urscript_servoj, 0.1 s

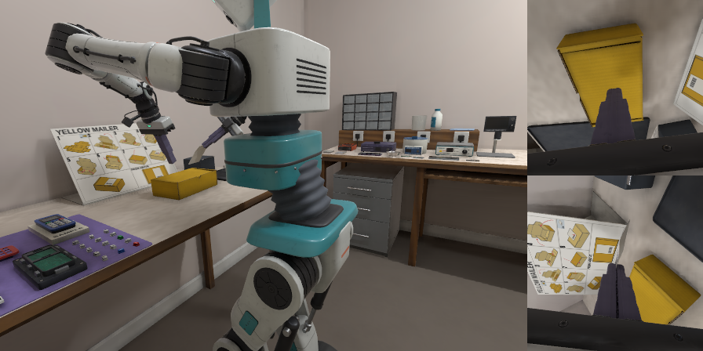R joints 88 75 -98 115 -96 27 -68, 547 -228 160, 62 51 -59, -64 -9 -76, 0. L joints 106 19 -112 84 -62 55 -30, 511 -15 132, 4 -38 -93, 100 9 0, 0. Torso joints 344. Base. Camera -343 623 300, 55 -80 -23, -83 -56 -4
servoj([1.5390, 1.3171, -1.7170, 2.0128, -1.6837, 0.4768, -1.1903]) # right
rq_move(254) # right
servoj([1.8483, 0.3352, -1.9609, 1.4724, -1.0774, 0.9648, -0.5204]) # left
rq_move(255) # left
set_torso([0.344])
set_base([0.000, 0.000, 0.0000])

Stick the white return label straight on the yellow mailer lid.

servoj([1.5572, 1.2193, -1.7095, 2.1197, -1.9510, 0.5865, -0.7987]) # right
rq_move(255) # right
